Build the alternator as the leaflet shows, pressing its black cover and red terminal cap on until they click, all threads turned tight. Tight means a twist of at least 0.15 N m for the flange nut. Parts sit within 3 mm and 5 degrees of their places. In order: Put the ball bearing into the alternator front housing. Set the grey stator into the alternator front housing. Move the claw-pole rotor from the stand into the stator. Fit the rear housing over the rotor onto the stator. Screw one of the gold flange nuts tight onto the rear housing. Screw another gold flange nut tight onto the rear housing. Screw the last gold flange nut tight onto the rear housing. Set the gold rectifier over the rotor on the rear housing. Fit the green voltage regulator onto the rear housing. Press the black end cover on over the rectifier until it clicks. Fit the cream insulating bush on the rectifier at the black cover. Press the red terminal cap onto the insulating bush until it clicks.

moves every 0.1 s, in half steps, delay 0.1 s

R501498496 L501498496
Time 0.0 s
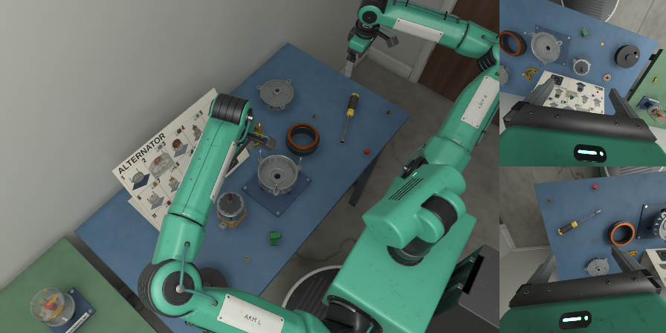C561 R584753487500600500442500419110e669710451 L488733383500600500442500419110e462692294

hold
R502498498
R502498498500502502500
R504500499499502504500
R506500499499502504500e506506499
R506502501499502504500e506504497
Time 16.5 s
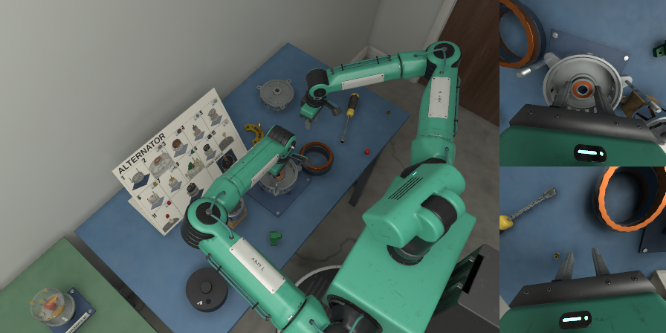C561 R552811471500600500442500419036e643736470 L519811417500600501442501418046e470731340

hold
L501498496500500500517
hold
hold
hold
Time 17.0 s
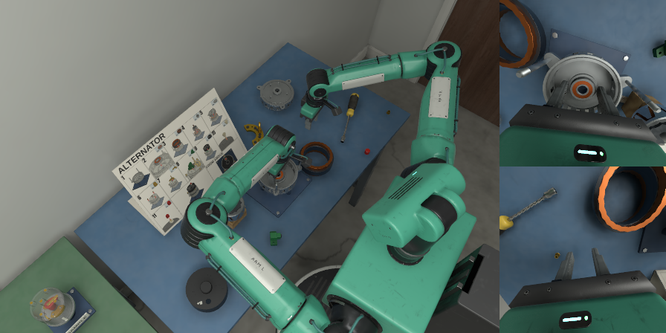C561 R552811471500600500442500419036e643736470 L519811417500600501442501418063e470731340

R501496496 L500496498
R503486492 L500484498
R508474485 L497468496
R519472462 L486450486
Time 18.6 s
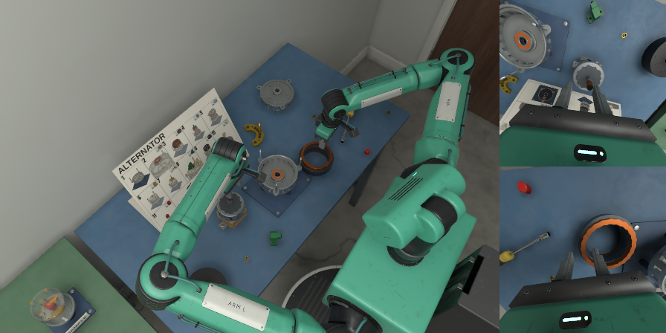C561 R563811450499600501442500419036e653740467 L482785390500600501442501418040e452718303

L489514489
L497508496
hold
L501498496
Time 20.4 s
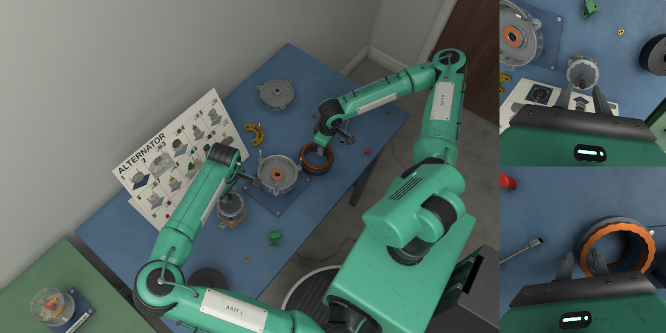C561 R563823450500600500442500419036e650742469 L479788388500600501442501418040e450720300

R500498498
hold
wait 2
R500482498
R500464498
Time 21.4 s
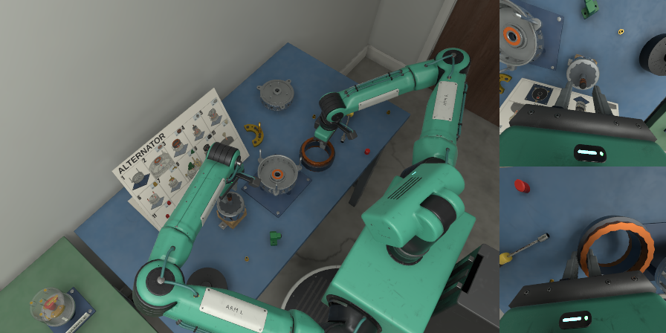C561 R563812451501600501442502419017e651741468 L479788388500600501442500418040e450720300

R448410515
R436410512 L501498496
R429410505
R428410494e430450509
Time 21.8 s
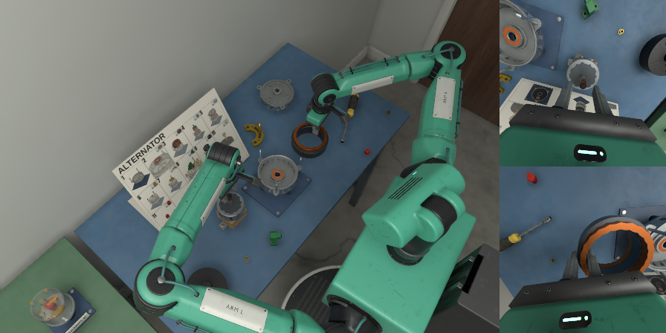C561 R553794454501600501442502419017e643734470 L479788388500600500442500418040e450720300

R430412481e429448505
R432412469e429450501
R438420453e430452497
R445430440e434454493
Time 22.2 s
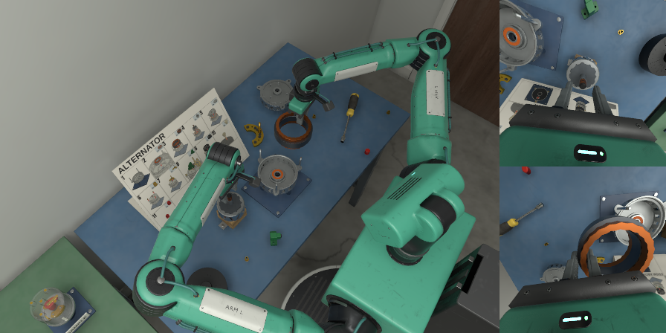C561 R538777451501600501442502419017e628723471 L479788388500600500442500418040e450720300

R459450432e443464492
R469474429497500504500e452476494
R482508435e462492497
R492536442e469506502
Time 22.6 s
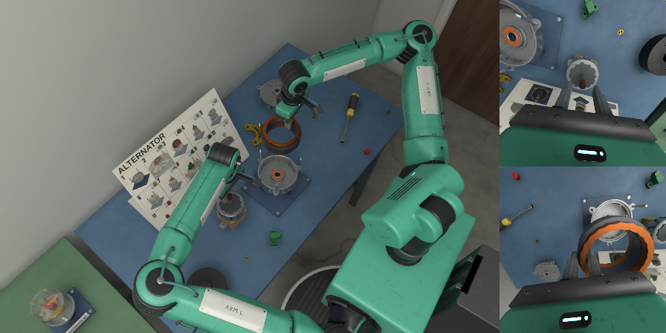C561 R528768438501600502442502419017e615715469 L479788388500600500442500418040e450720300

R498564455e475520505
R500578468e481528508
R503576480e489536511
R503566490e493532509
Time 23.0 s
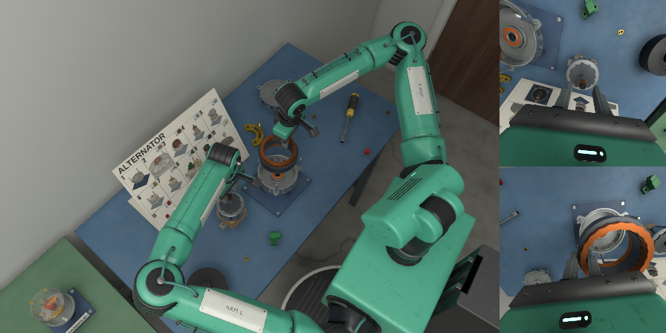C561 R527781429501600502441502419017e608717470 L479788388500600500442500418040e450720300

R505556495e497528508
R503546496e497524506
R503530496e497520504
R501518496e501514504
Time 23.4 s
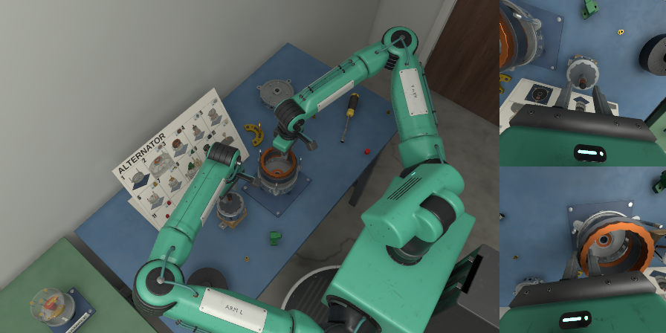C561 R527795428501600502441502419017e606723471 L479788388500600500442500418040e450720300

R501504496e502508502
Re506508503
hold
hold
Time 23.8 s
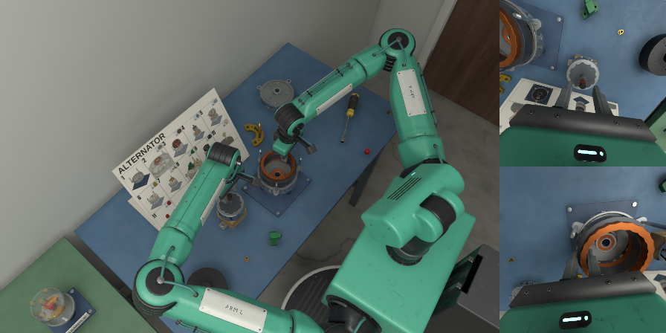C561 R527799428501600502442502419017e605725472 L479788388500600500442500418040e450720300

R501494494496500503500
R501500494493500505500
R501502494
R501500494
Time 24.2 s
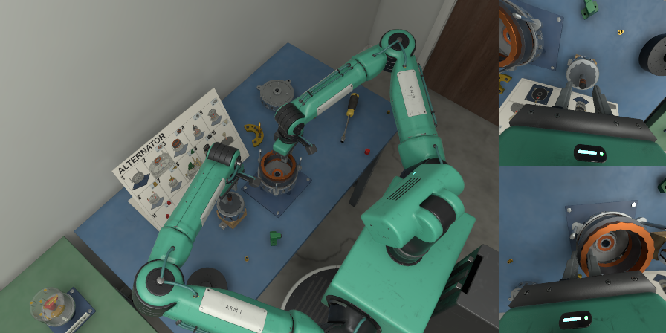C561 R527800428500600500442500419017e606726472 L479788388500600500442500418040e450720300

R501500494
R501500496498500502500
R501500496
R501502496500500500500e486496496
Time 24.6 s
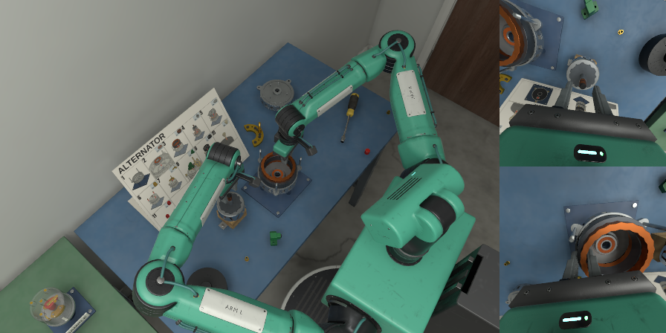C561 R527802428500600500442500419017e606727472 L479788388500600500442500418040e450720300

R501504496502500500500
R501506496502500498500
R501510496
R501512496
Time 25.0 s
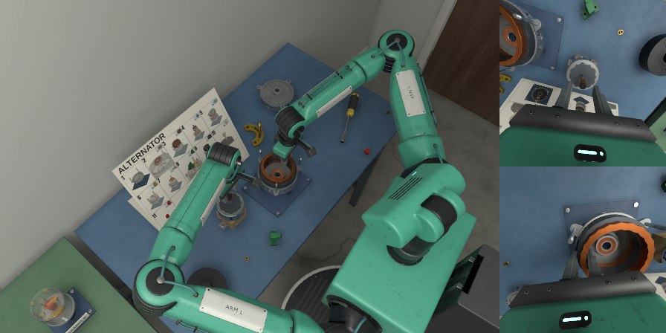C561 R527803428499600500441500419017e605726472 L480787388500600500442500418040e450719300

R503514496
R503512496
R503504496500500500500
R503496496
R503494496498500500500 L500498498
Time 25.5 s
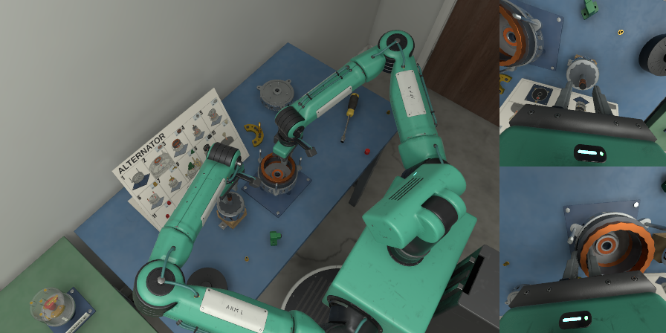C561 R527803428499600501442500419017e605726472 L479788388500600500442500418040e450720300

hold
hold
R501500496502500498519
hold
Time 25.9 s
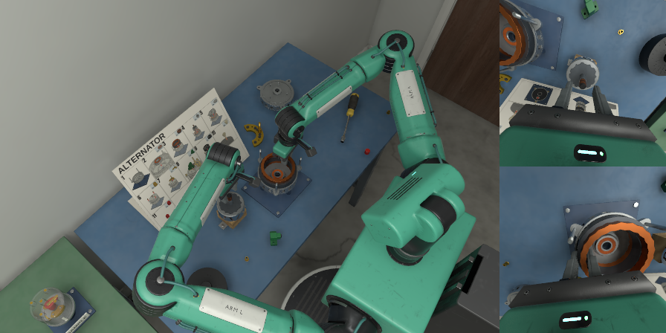C561 R527803428499600500441500419018e605726472 L479788388500600500442500418040e450720300

hold
hold
R502496498 L500502498
R500480498498500502500 L500514498
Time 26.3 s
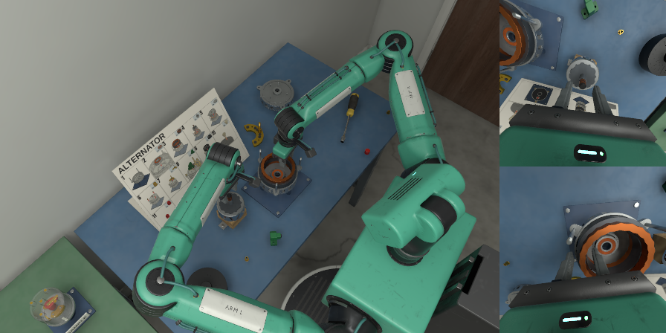C561 R527803428500600501442501419036e604726472 L479788388500600500442500418040e450720300

R498460498496498503500 L500530498
R496442503497496504500 L503542496
R492432511500490502500 L503546496500500502500
R484440526500482500500e505478495 L502538498
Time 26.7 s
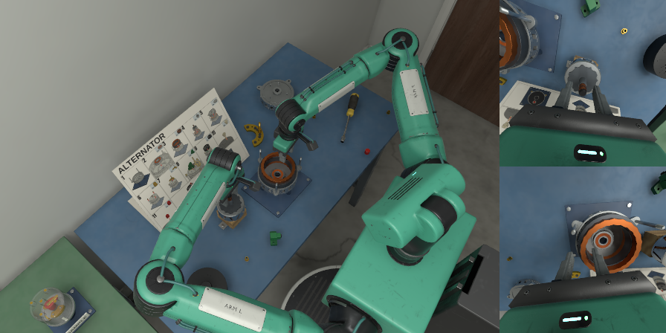C561 R526794429498600499443498418036e607724472 L479795388500600500442500418040e450723301

R478456545500474500510 L500526498500500500460
R475478569500466500500 L500514498
R474498589500460500500
R479514600502458500500
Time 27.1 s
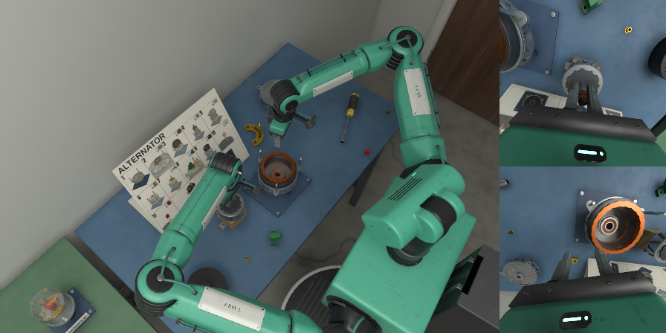C561 R521787441498600498462498407046e609722472 L479800388500600500442500418016e449726302

R483522601502458500500e499520504
R489526599502458500500e499518504 Le502496500
R492526602502456500500e497520504
R498530603502456500500
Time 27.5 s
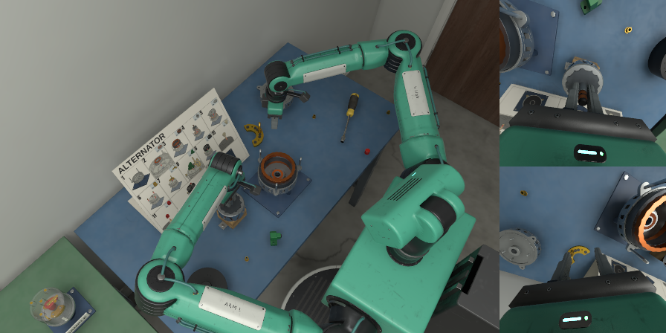C561 R518792463499600498493498400046e610727473 L479800388500600500442500418017e449725302

R501532601502458500500
R505532600502458500500
R507530600502458500500
R509532600502458500500e484520502
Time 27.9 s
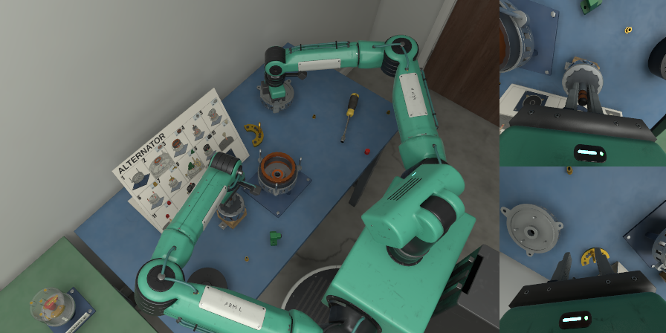C561 R519799485500600498524498403046e610732474 L479800388500600500442500418017e449725302

R511532598502456500500e480520501
R512532588502456500500e478522501
R516532579502458500500e476520501
R514528564502464500500
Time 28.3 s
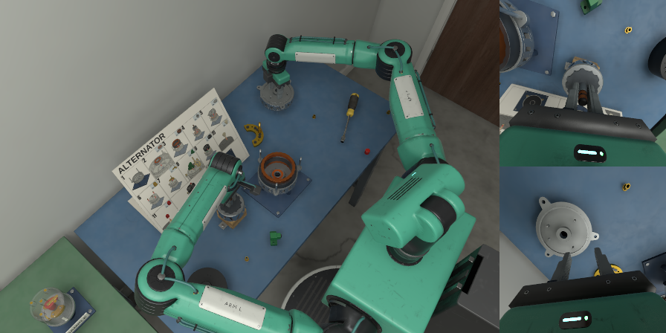C561 R521806506500600498553498415046e608737474 L479800388500600500442500418017e449725302

R510524548502470500500
R506520527502478500500
R506516513502488500500
R503506504500494500500
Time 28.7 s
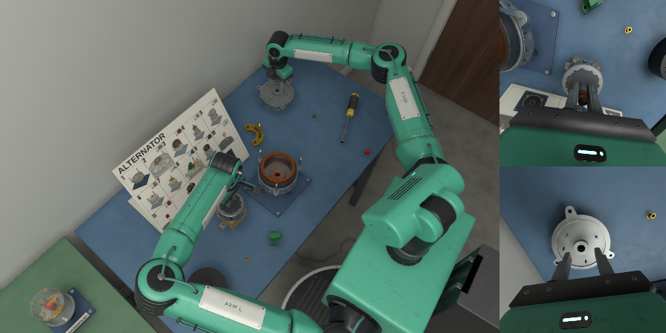C561 R523812515501600499569499427046e605740474 L479800388500600500442500418017e449725302

R502500500
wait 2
L500484498
L500466498
L500438498
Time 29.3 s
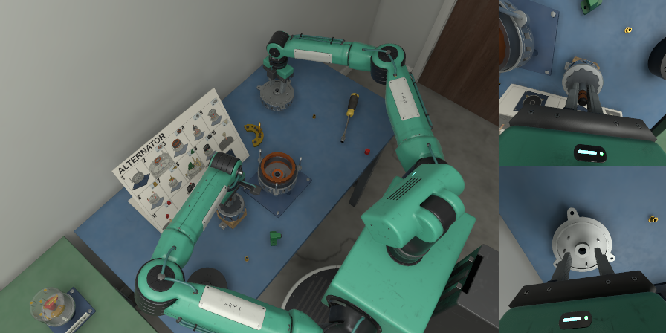C561 R523813516501600498570498429046e605741474 L479800388500600500442500418017e449725302

L502416498
L503396496
L504394499
L511396508e517454506
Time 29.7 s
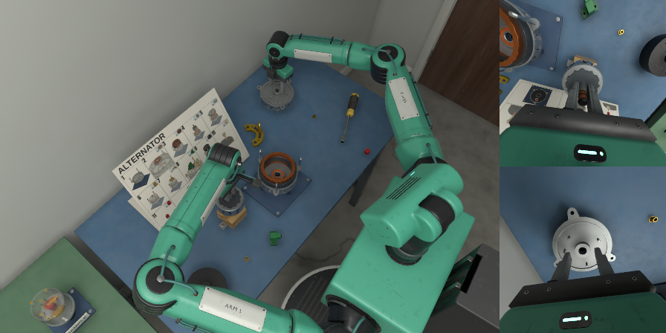C561 R523812516501600499570498429046e605741474 L480787388500600499442500418017e451719300

L524402515e522454517
L542408530e529458536
L559424540e535464553
L574444550e539472568
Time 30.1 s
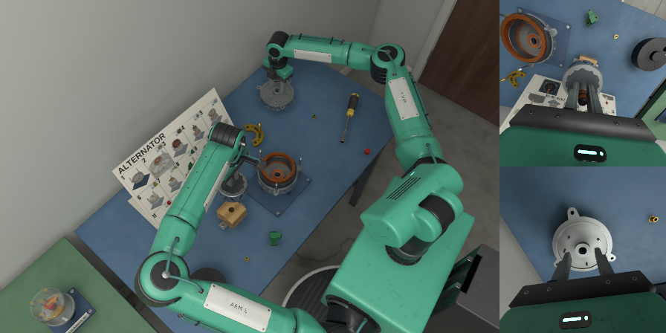C561 R523812516501600499570498429046e605741474 L484768392500600500442500418017e455710303

L579460555e543480574
L583476557e548488579
L583488557e550494579
R501496496 L580504553e548502577
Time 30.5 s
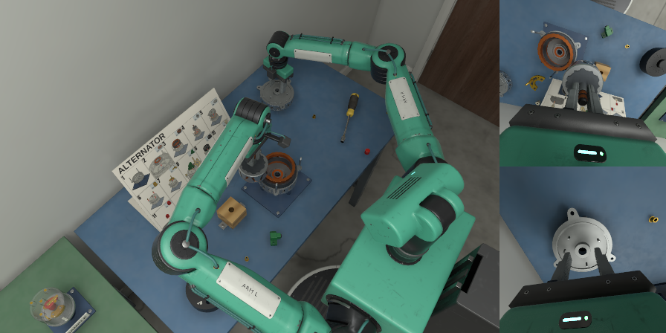C561 R523813516501600498570498429046e605741474 L501761404500600500442500418017e464705318

L570518548e545510571
L554538535e533522557
L535548523e520528543
L519548509e508528527
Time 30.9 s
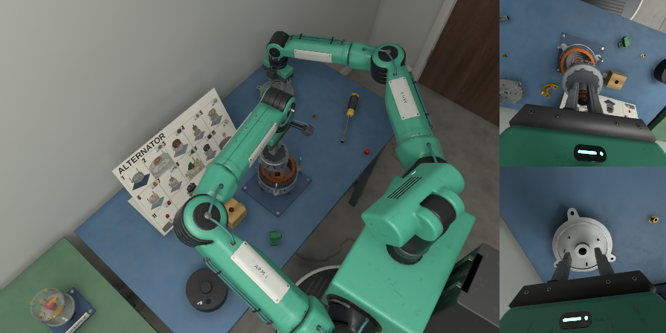C561 R523813516501600498570498429046e605741474 L516767415500600500442500418017e473707332

L508540501e504524519
L503526496e500518512
L501514494e501514510
L501500496e501508506
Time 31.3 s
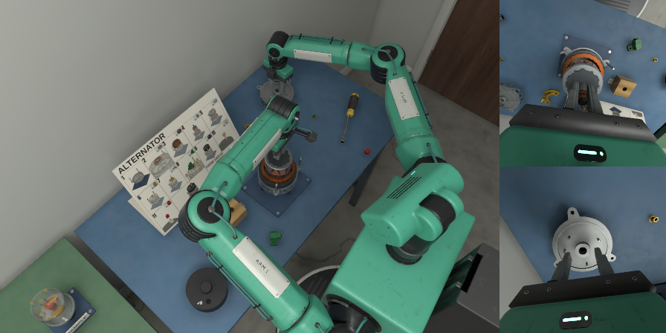C561 R523813516501600499570498429046e605741474 L518778417500600500442500418017e473712336

Le503502504
hold
hold
hold
hold
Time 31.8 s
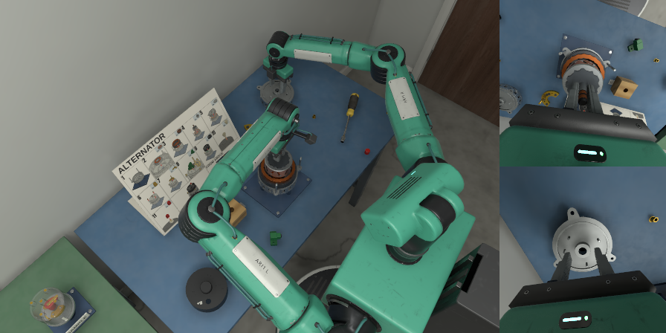C561 R523813516501600498570498429046e605741474 L518780417500600500442500418017e473713336

hold
L501486494
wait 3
L503490496500500500500
L503494496
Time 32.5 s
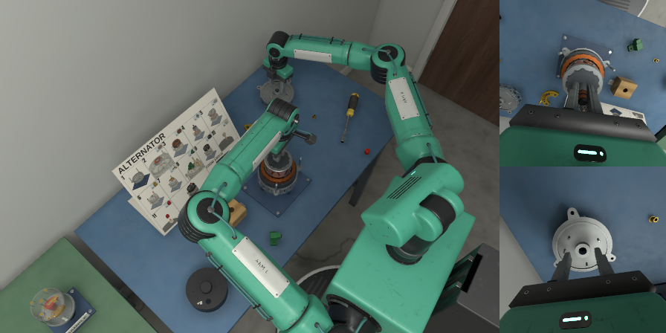C561 R523813516501600498570498429046e605741474 L518780417500600500442500418017e473713336

L501496496
L501496496
L501496496
L503496494
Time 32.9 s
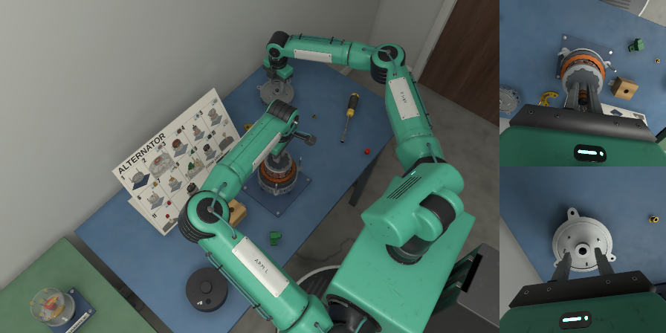C561 R523813516501600498570498429046e605741474 L518782417500600500442500418017e473714336

L501496494
L501498496
L501496496498500500500
L501496496
